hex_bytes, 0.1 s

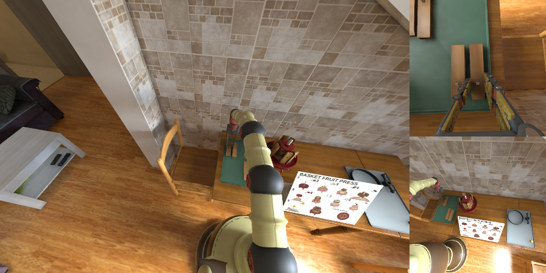R 208 979 675, -6 96 -27, -98 -1 19, 35. Base. Camera 1749, 0 79 61, 100 0 0

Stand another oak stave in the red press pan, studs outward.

8047FE7E5800800800CF2800800800
